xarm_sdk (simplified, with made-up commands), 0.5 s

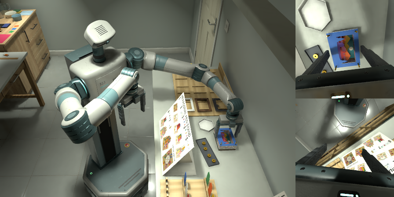R 359 -45 337, 0 0 -100, 0 100 0, 128. L 694 408 61, 0 0 -100, 70 72 0, 114. Base. Camera 1036 -586 1227, -54 52 -67, 71 71 -3
right.set_servo_cartesian([359.0, -44.6, 336.5, -179.9, -0.1, -180.0])
right.set_gripper_position(850)
left.set_servo_cartesian([694.5, 407.9, 60.8, -179.9, 0.0, 135.9])
left.set_gripper_position(758)
base.move(0.0, 0.0, 0.0)

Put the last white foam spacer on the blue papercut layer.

right.set_servo_cartesian([359.3, -44.8, 336.4, -180.0, -0.1, -180.0])
left.set_servo_cartesian([667.3, 415.1, 100.2, -179.8, -0.1, 135.9])
left.set_gripper_position(354)
